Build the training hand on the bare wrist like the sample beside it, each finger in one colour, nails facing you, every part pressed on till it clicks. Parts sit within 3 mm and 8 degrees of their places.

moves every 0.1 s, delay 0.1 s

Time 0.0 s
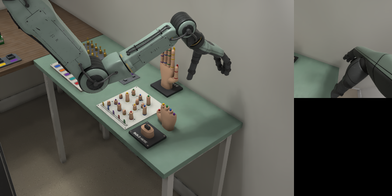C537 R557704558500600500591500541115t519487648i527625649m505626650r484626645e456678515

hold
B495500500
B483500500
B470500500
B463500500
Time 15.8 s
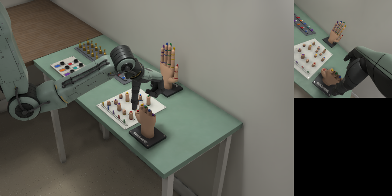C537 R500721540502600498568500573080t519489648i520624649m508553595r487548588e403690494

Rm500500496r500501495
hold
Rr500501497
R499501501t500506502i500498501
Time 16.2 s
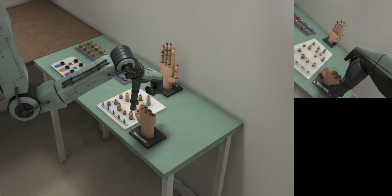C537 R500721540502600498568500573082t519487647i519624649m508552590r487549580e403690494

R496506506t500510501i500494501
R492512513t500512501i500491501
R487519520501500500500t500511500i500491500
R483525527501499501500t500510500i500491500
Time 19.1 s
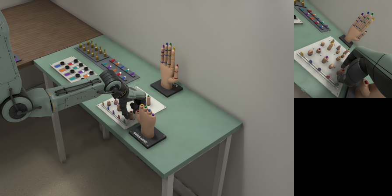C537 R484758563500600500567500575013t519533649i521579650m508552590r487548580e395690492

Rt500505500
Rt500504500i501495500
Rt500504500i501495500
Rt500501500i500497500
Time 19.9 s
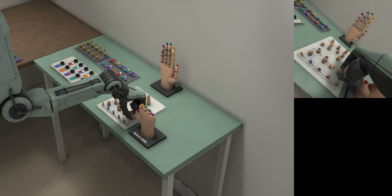C537 R484758563500600500567500575003t519540648i521571650m508553587r487548578e395690492

R500498500t502514496m500500496r500500497
R500494500m500500496r500500497
R501486499500499500500m500500496r500500497
R502476496500497500500m500500496r500501497
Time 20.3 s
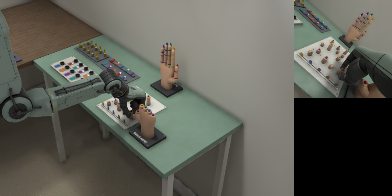C537 R484756563501600500567499575002t519540648i521571650m508553582r487548574e395690492

R504465492500495500500
R505456490501493500500m500500497r500501497
R509455484501492500500m500500497r500501497
R514463476500491500500
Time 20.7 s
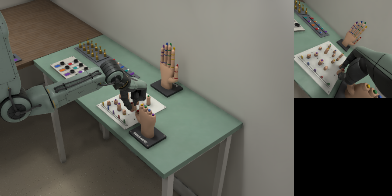C537 R486739559501600502560498580002t519540648i521571650m508553578r487550570e396690492

R514479475500491500500t503513496m500501498r500501498
R511498480500493500500
R507508487500496500500
hold
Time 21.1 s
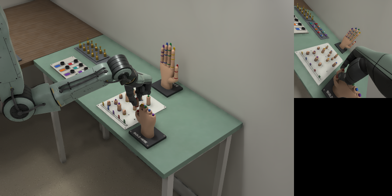C537 R491733551502600502551497586003t519540648i521571650m508554576r487551568e399690493

R501501500
hold
hold
hold
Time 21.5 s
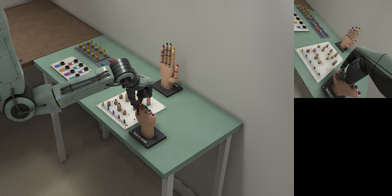C537 R492734550502600502550497587003t519540648i521571650m508554576r487551567e400690493

R500502499500500501500
R501503499
R501504499
R500504500
R500505500
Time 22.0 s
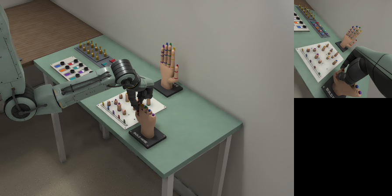C537 R492735549501600502550498587003t519540648i521571650m508554576r487551567e400690493

R500504500
R500503500
R500503500
hold
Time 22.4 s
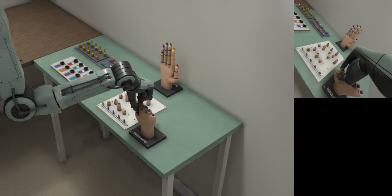C537 R492737549501600502550498587003t519540648i521571650m508554576r487551567e400690493

hold
R500503500t504520493i503481492r500501500
R500505500t504523492i504478491
R500508500
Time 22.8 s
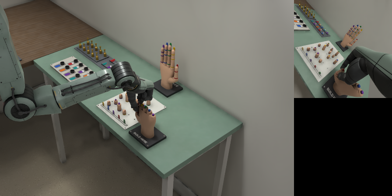C537 R492737549501600502550497587002t519541648i521571649m508554576r487551567e400690493

R500511500t504523492
R500515500
R499518500t503523492i504478491
R500517500
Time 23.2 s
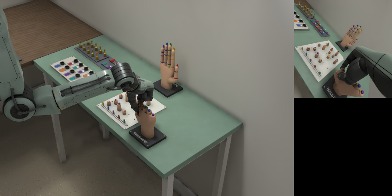C537 R492738549502600503550497587002t520540648i522570649m508554576r487552567e400690493

hold
hold
R499509500
R499503500
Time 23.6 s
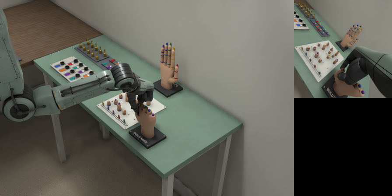C537 R492738549502600503550497586003t520540648i522570649m508554576r487552567e400690493

R499500500
R499498499
R499498499
hold
hold
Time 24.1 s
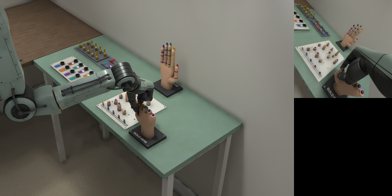C537 R492738549501600502550498587003t520540648i522570649m508554576r487552567e400690493

R500499500t501512496i501488496
R500500500t500499500i500499500
Ri500501500
R500497500
R499489500500501500500t501500500i500501500
R498481503500504500500t500499500
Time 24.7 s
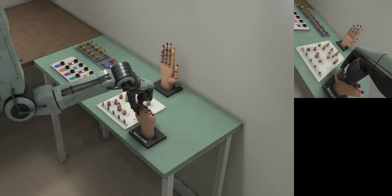C537 R492737549501600502550498586006t519538648i522572649m508554576r487552567e400690493

R491478512500508501500t500496500i500504500
R486483521499510501500t500495500m500500502r500499502
R493500525499510500500i499504500m500499506r500498506
R503517525500509500500i499503500m500500507r500499506
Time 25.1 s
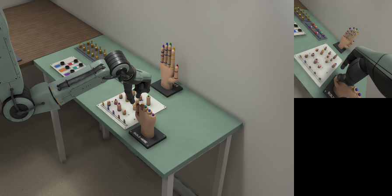C537 R489729554500600502559499581010t519535648i522575649m508554576r487551568e398690493

R511526522500507500500m500500504r500499507
R515528520500506500500m500498505r500499506
R516529518500506500500i499501500m500499506r500499505
R516528517500506500500m500500506r500499503
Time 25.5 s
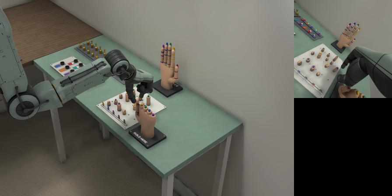C537 R493740565500600500569500573013t520533648i521579649m508552584r487549577e403690497

R513523514500506500500m500500503
R510518511500505499500m500500502
R506510505
R502503501
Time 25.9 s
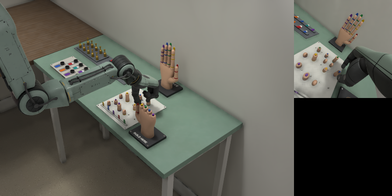C537 R498749571500600500574500567013t519533648i520579650m508552589r487548579e407689500

hold
hold
hold
hold
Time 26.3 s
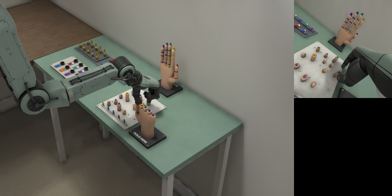C537 R499749571500600500574500567013t519533648i520579650m508552589r487548579e407689500

R500507500
R499513500
R499514500
R500513500
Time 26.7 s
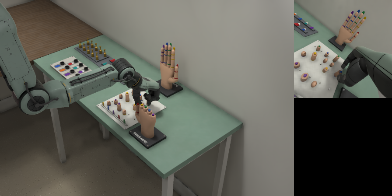C537 R498753571500600500574500567013t519533648i520579650m508552589r487548579e407689500

R500508500
hold
hold
Rt500501500
Rt500504500i500497500
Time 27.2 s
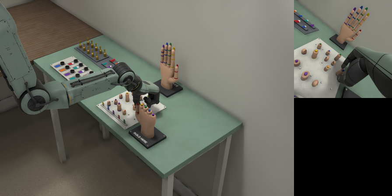C537 R498756571500600500574500567013t519533648i520579650m508552589r487548579e407689500

hold
Rt500504500
Rt500503500i500497500
Rt500503500
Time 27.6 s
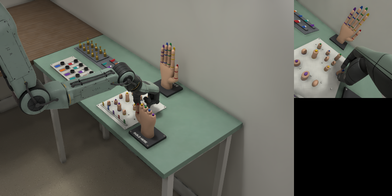C537 R498756571500600500574500567007t520538648i521576650m508552590r487548579e407689500

Rt500503500i501497500
Rt500503500i501497500
Rt499503500i500497500
Rt500502499i500498499
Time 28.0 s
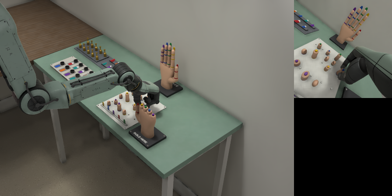C537 R498756571500600500574500567003t520540649i521574650m508552590r487548579e407689500

Rt501508498i501493498m500500497r500500497
Rt502513496i502488496m500499496r500500496
Rt502513496i502487496
R500496500t501514496i502487496m500500496r500500497
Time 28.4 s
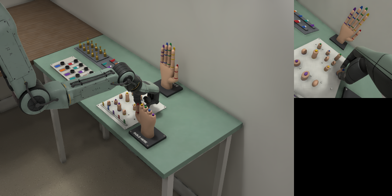C537 R498756571500600500574500567001t520542648i521573649m508551586r487548576e407689500

R500491499t501513496m500500496r500500497
R502483494m500500496r500500497
R505475488m500500496r500501497
R510467479m500500496r500501497
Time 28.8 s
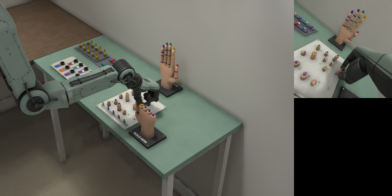C537 R499750569501600500574499567001t520542648i522573650m508552582r487548573e407689500

R513462472501500500500
R514461467m500501497r500501497
R515462466
R515462466
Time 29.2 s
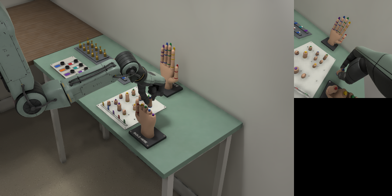C537 R505732555501600502574498567001t520542648i522573650m509553577r487550569e407689497

R512463466500500500500m500502499r500502499
R502469465
R492478465
R487494474500500500500
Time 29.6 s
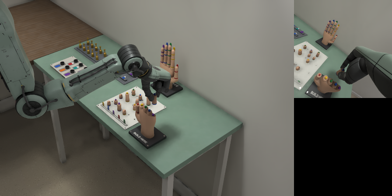C537 R507719542501600502574497567002t520542648i522573650m509554576r487552568e409689496

R488506485
R493508494
R499503499
hold
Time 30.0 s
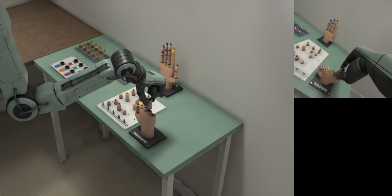C537 R503720536502600503574497567002t520542648i522573650m509554576r487552568e403690493

hold
hold
R499501499
R499502498499500499500
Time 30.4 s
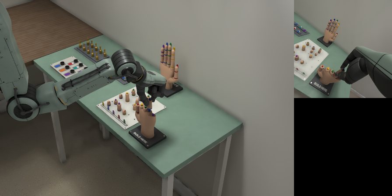C537 R503720536502600502574497567002t520542648i522573650m509554576r487552568e403690493

R499504499
R499504500
R500504500
R500504500
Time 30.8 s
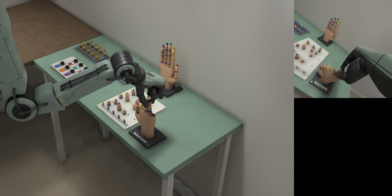C537 R503722535502600501574497567002t520542648i522573650m509554576r487552568e402690493

R500504500
hold
R500501500
hold
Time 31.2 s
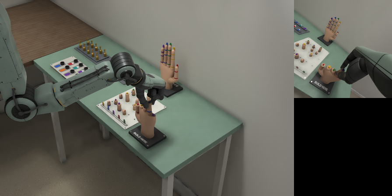C537 R503723535502600502574497567002t520542648i522573650m509554576r487552568e402690493

hold
R500503500t503520493i503480493
R500505500t503522492i503478492
R500508500i504477492
R500511500t503522492
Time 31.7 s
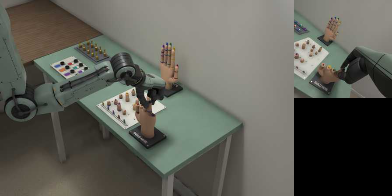C537 R503723535503600502574497567001t520543648i521572649m509554576r487552568e401690493

R500515500i504477491
R499518500t502522492
R499518500
hold
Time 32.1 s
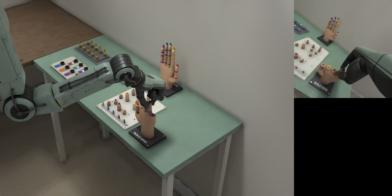C537 R503724536504600502574495567001t519542648i521572649m509554576r487552568e401690493

hold
hold
R499509499
R499503499
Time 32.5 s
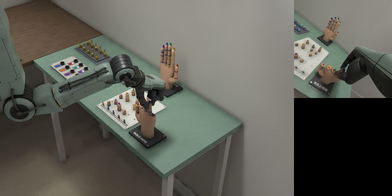C537 R503724536504600502574496567001t519542648i521572649m509554576r487552568e401690493

R500500500
R500498499
R499498499
hold
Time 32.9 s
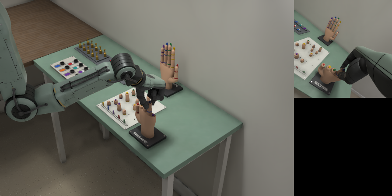C537 R503724536502600502574497567002t519542648i521572649m509554576r487552568e401690493

R500498500
hold
Rt502518494i503483494
R500499499t501506498i501494498
R500500499t500499500i500501500
hold
R499499501500499500500
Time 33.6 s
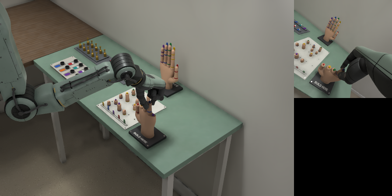C537 R503724535503600502574497567004t519540648i521574650m509554576r487552568e401690493

R493499508500495500500t500499500i500500499
R486499517500491500500t500497500i499502500
R477500528500485500500t500495500i499504500m500500501r500500501
R471501536500480501500t500494500m500501504r500498505
